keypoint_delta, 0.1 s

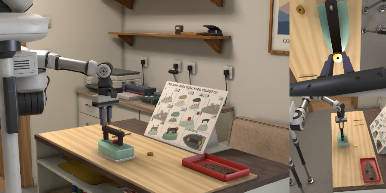R -168 436 1871, 0 100 -1, -73 0 -68, 23. Base. Camera 580, 0 17 99, 100 0 0

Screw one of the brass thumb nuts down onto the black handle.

R500506500494500495506500505 B500500500
